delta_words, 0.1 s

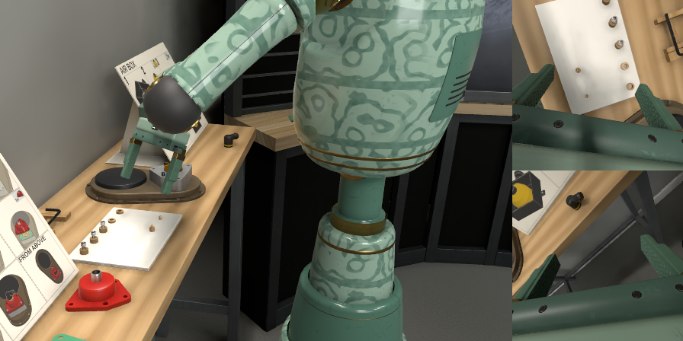R 151 469 1598, -77 62 15, 47 39 79, 110. L -208 456 1080, -29 89 -36, -79 0 61, 110. Base. Camera 1422, 1 37 93, 100 -4 0

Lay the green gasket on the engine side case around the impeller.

R right 0 L left 4 down 2 near 57 tipnear 1 ccw 4 B500500500
